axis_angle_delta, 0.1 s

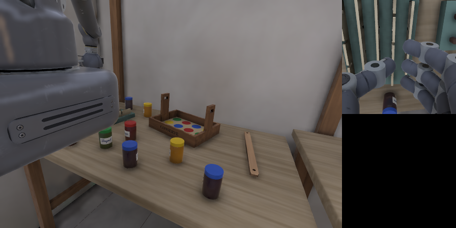R 573 483 180, 1 8 -100, 11 99 8, 8, tips 0 -17 173, 30 14 177, 0 14 177, -30 14 177. Base. Camera -53 -277 364, 86 40 -33, 44 -90 5

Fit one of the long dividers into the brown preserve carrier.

position: 0.0 -0.1 0.0; rotation: 0.93 -0.37 -0.04 0.2; gripper: 1.4; thumb: 0.0 -0.3 0.2; index: 0.0 0.4 0.1; middle: 0.0 0.4 0.1; ring: 0.0 0.4 0.1
